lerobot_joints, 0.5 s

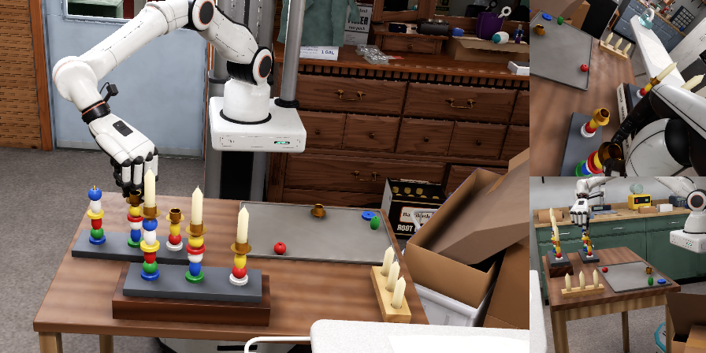R joints 40 49 61 8 97 -139, 641 -315 168, 0 2 -100, 51 86 2, 9, tips 20 44 176, 22 87 178, 10 63 99, -14 59 88, -31 58 79. Torso joints 536. Camera 1935 -219 874, -88 14 -45, 12 99 8
{"j1.pos": 40.0, "j2.pos": 49.1, "j3.pos": 60.6, "j4.pos": 8.5, "j5.pos": 96.8, "j6.pos": -138.6, "grip.pos": 7, "thumb_x.pos": 20.1, "thumb_y.pos": 44.4, "thumb_z.pos": 176.3, "index_x.pos": 22.2, "index_y.pos": 87.0, "index_z.pos": 178.4, "middle_x.pos": 9.6, "middle_y.pos": 62.8, "middle_z.pos": 98.7, "ring_x.pos": -14.2, "ring_y.pos": 58.9, "ring_z.pos": 87.8, "little_x.pos": -31.0, "little_y.pos": 58.4, "little_z.pos": 79.0, "t1.pos": 535.7}

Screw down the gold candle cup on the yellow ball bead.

{"j1.pos": 40.0, "j2.pos": 49.0, "j3.pos": 60.7, "j4.pos": 8.5, "j5.pos": 96.7, "j6.pos": -138.6, "grip.pos": 8, "thumb_x.pos": 4.9, "thumb_y.pos": 45.6, "thumb_z.pos": 176.0, "index_x.pos": 37.2, "index_y.pos": 85.7, "index_z.pos": 178.3, "middle_x.pos": 9.6, "middle_y.pos": 62.8, "middle_z.pos": 98.4, "ring_x.pos": -14.2, "ring_y.pos": 58.9, "ring_z.pos": 88.0, "little_x.pos": -30.3, "little_y.pos": 58.4, "little_z.pos": 78.5, "t1.pos": 535.7}
